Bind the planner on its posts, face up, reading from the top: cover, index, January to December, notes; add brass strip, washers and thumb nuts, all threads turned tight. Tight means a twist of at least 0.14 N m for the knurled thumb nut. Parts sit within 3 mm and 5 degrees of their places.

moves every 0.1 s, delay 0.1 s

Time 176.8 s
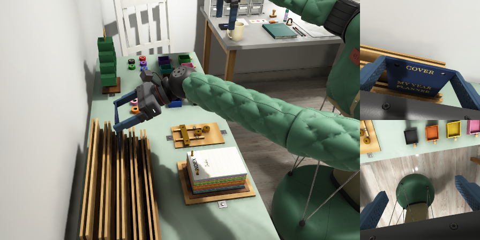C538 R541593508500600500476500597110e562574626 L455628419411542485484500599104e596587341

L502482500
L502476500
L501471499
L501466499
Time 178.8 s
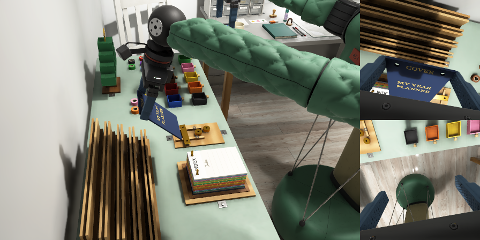C538 R541593508500600500476500597110e562574626 L478613410472596496484500599104e600568343

L536526486503500481500
L536526486503500481500
L536526486503500481500
L535525486503500482500
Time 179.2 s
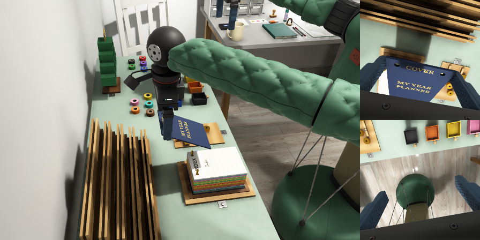C538 R541593508500600500476500597110e562575626 L493625404499600500484500599104e602573338

L535525486503500481500
L536524486503500481500e500517496
L532525488503499482500e498518498
L526527490503499484500e494521501
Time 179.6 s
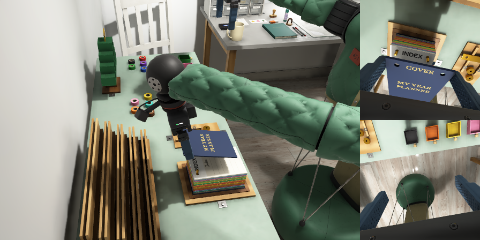C538 R541593508500600500476500597110e562574626 L508636398526596504484500599104e604579335

L516526494502500488500e491519505
L508520497501500492500
L502510500501500496500
L501504500
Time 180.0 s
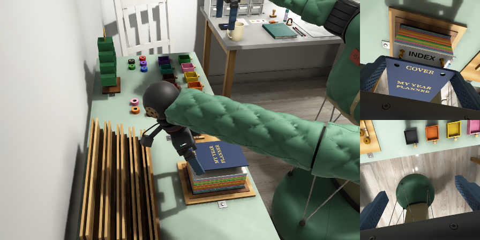C538 R541593508500600500476500597110e562574626 L513646396541591507484500599104e604585334

hold
L501498499500500500500
L501498500
L501500500
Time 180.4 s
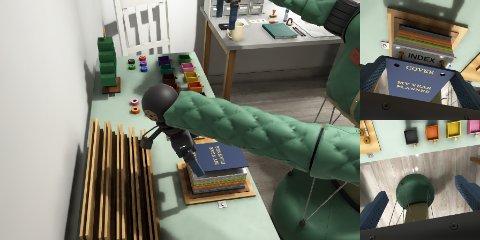C538 R541593508500600500476500597110e562574626 L513647396542591507484500599104e603586334

L501501500
L501502500
L501503500
L501503500
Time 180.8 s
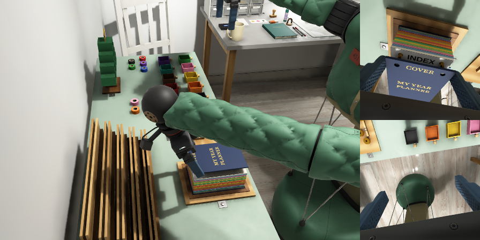C538 R541593508500600500476500597110e562574626 L513648396542591507484500599104e603587334

L501503500
L501504500
L502504499
L502503499
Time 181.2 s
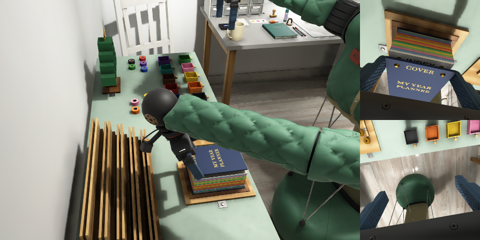C538 R541593508500600500476500597110e562574626 L513650396542591507484500599104e603588334

hold
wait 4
L501498501
hold
hold
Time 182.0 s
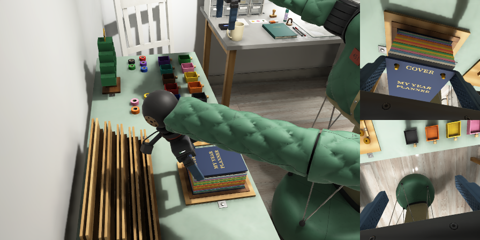C538 R541593508500600500476500597110e562574626 L513651396542591507484500599104e603588334

hold
L501499500500501500510
hold
L501499500500500500500
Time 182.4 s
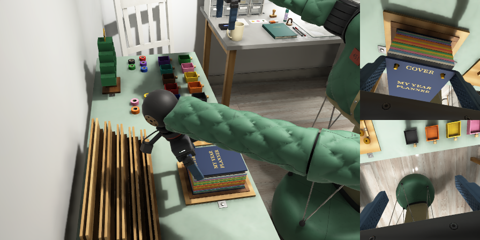C538 R541593508500600500476500597110e562574626 L513651397542591507485500599104e603588334

hold
R500500497 L502495499
R498503493 L502490499
R495509486 L502480498
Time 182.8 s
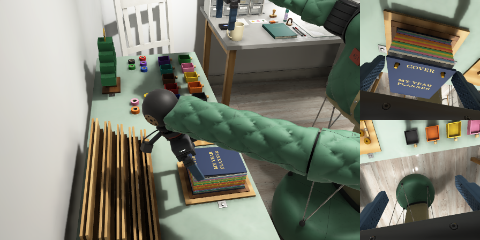C538 R540594507500600500476500597110e562574626 L513650396542591507484500599110e603588334

R491515477500501500500 L503468496500500501500e499488503
R486521469 L508461488499500503500e507484496
R484524463 L514462476499500505500e517486487
R484526461500501501500 L520468466499500506500e526489480
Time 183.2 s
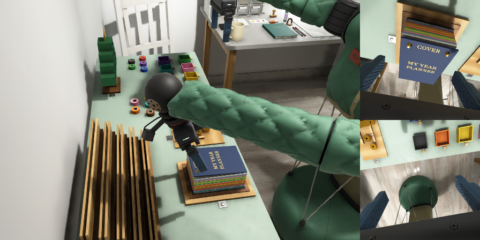C538 R535601497501600500477500597110e556576618 L515637393539592506484500599110e606583332

R483526461 L523475461499500507500e531492477
R483526462 L524479460499500508500
R482527462500501500500 L524480459499500508500
R483525463 L524481460498500508500
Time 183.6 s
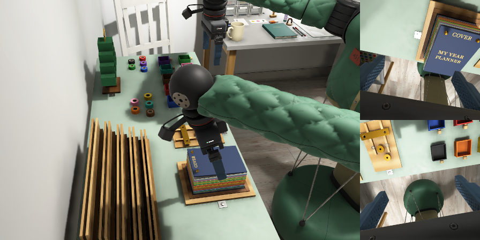C538 R527613480500600500478500598110e548580604 L524627376528596505484500599110e622578321

R482526463499501501500e484512462 L524480460498500508500e535498481
R482527463499501501500e486512462 L524478460498500508500e536498482
R482527463 L524478460499500508500e536501483
R483528464500501500500 L524479460499500508500e536504484
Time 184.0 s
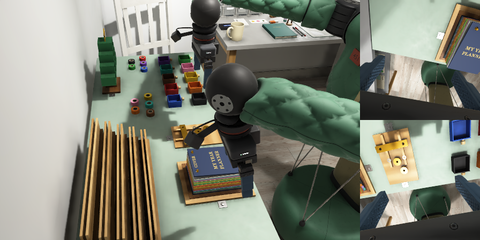C538 R519625463500600500480500598110e541584589 L534619358517599503485500599110e640577310

R483528466 L524480460498500508500e535504486
R485533470499501501500 L523480462498500507500e533504488
R488535477499501501500 L521481466499500507500e527504491
R492537485 L517485474499500505500
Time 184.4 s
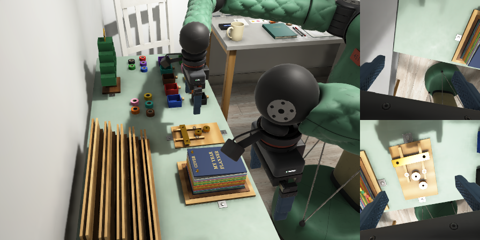C538 R511639449500600500481500598110e537590574 L543611340505600501485500599110e658578303

R496538492 L512489482499500504500
R498532496 L506493491499500502500
R500520500
R501510501
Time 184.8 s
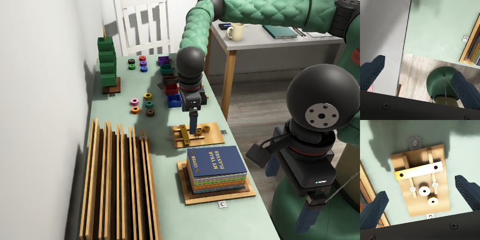C538 R509654445500600500482500598110e535598569 L547608333500600500485500599110e667579300

R501503501
hold
hold
hold
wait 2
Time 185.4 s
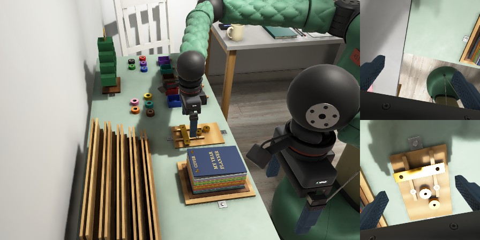C538 R509656445500600500481500598110e535600569 L547608333500600500484500599110e667579300

R501497503 L500498503
L500497503
hold
hold
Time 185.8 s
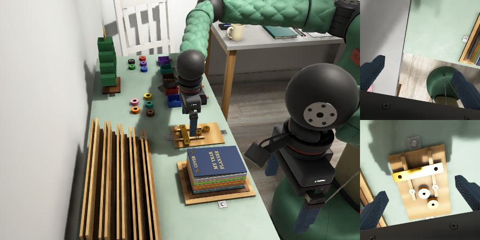C538 R509656446500600500481500598110e535600570 L547608334500600500485500599110e666579300

hold
R499501501
R497505500
R495511499
R494515499
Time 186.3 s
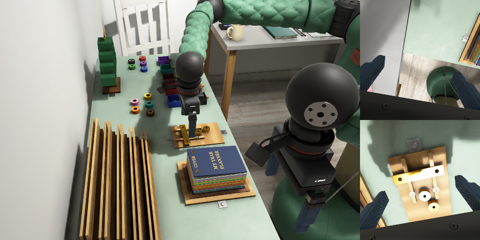C538 R508658445500600500482500598110e535600569 L547608333500600500484500599110e666579300

R495517500
R498516500
R500512500
R500507501
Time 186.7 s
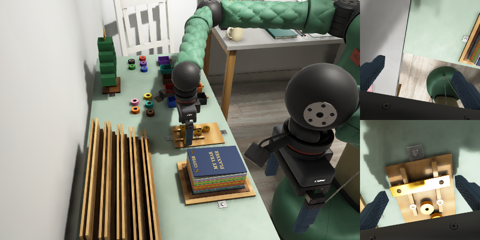C538 R506665445500600500481500598110e535604568 L547608333500600500485500599110e666579300

hold
hold
R501499501
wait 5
R501498500
hold
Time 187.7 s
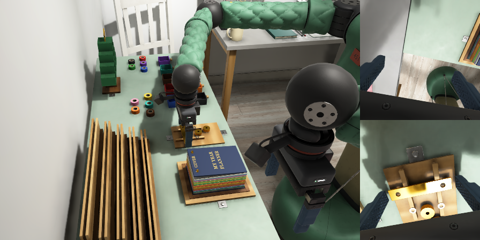C538 R506667445500600500481500598110e535605568 L547608333500600500484500599110e666579300

hold
hold
R501499502500500500485
hold
hold
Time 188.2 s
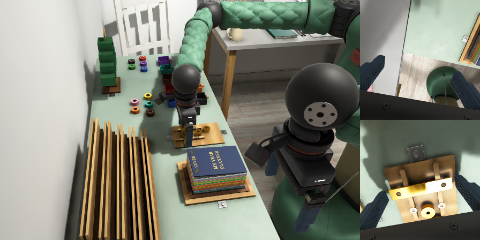C538 R506667445500600500481500598105e535605568 L547608333500600500484500599110e666579300

hold
R501495501
R501489501
R501477501
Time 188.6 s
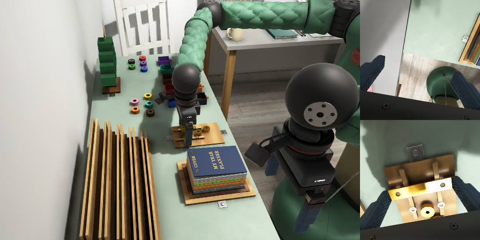C538 R507666445500600500481500598099e535605568 L547608333500600500484500599110e666579300

R500464501
R500453501
R501448501
R502447494e500475488
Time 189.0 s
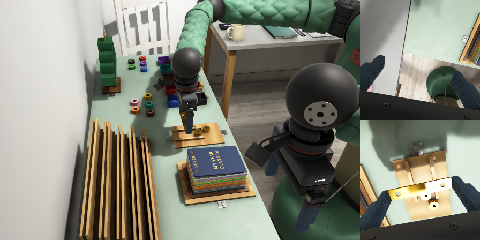C538 R506651445500600500481500598099e535599568 L547608333500600500484500599110e667579300

R503453483
R505468469500501500500
R506483456
R507495449
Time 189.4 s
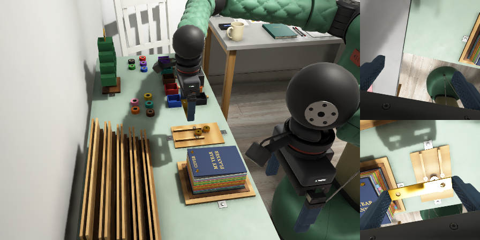C538 R508634435500600500482500598099e535589561 L547607333500600500484500599110e667579300

R507498448
R508499449499501500500
R508498448
R507502452500501501500
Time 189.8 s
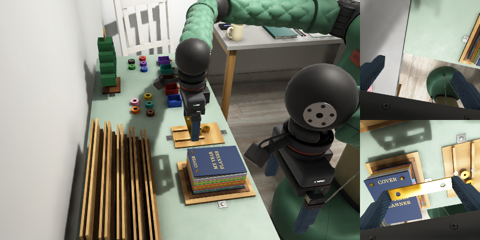C538 R510634412501600500483500599099e535588539 L547608333500600500485500599110e666579300

R506511461
R505516473
R502516488
R501510499
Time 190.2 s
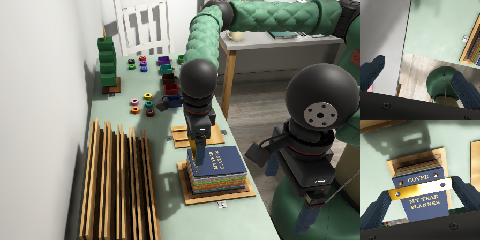C538 R512639396500600501484499599099e537590521 L547608333500600500485500599110e666579300

R501504502
hold
hold
R501498501
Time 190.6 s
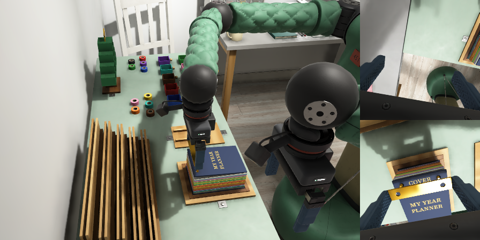C538 R512641396500600500484500599099e537592521 L547607334500600500485500599110e666579300

R501499501
R502501501499500500500
R503503501
R502504501
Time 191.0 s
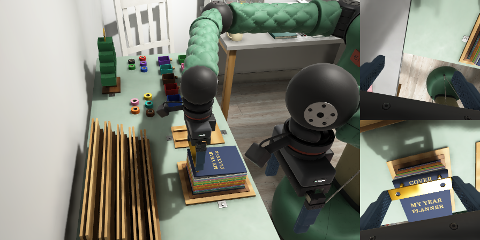C538 R512642396500600500484500599099e537592521 L547608333500600500484500599110e666579300

R501504501
R500504501
R500504501
R501504501
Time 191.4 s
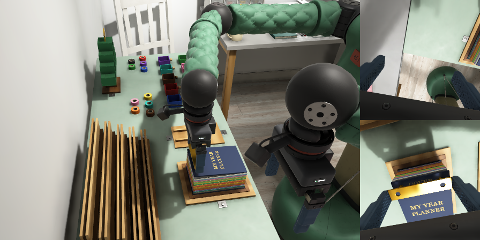C538 R512645396500600500484500599099e537593521 L547608333500600500485500599110e666579300

R501503501
R501503502
R501503502
R501504501
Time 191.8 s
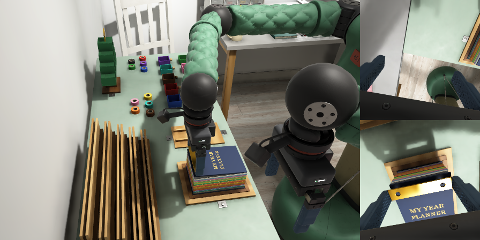C538 R512647396500600500484500599099e537594521 L547608333500600500485500599110e666579300

R501504501
R501504501
R500503501
R500503501
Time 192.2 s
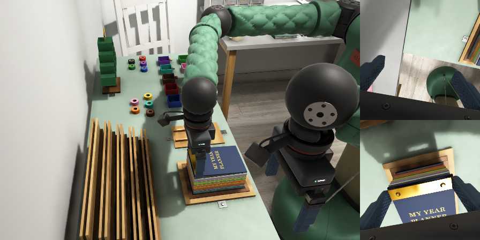C538 R512649396500600500484500599099e537596521 L547608333500600500484500599110e666579300

R501503501
hold
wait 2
R501498502500500500511
hold
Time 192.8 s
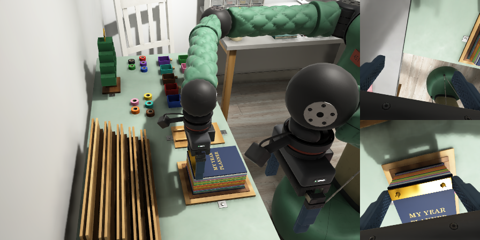C538 R512651396500600500484500599099e536597521 L547608333500600500485500599110e666579300

hold
hold
R501495501
R501489501
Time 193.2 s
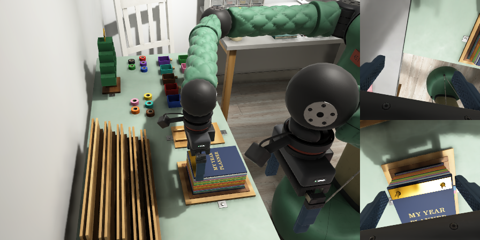C538 R512651396500600500484500599110e536597521 L547608333500600500484500599110e666579300

R501481503500502500460
R501475506500505500460
R501477511500510500460
R502488517500515500460
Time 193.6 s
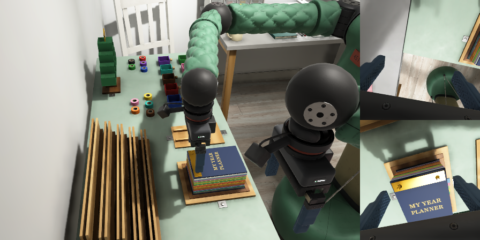C538 R512643397500600500489500599094e537593522 L547608333500600500485500599110e666579300

R503496520500518500460
R502499520500519500460e498500513
R502498520500519500500
R503498520500519500500
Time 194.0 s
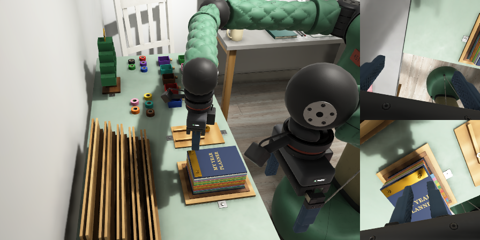C538 R513641405500600500516500599024e535591530 L547607334500600500484500599110e666579300

R503499520500519500500
R503498520500519500500
R502498520500519500500
R502498520500519500500
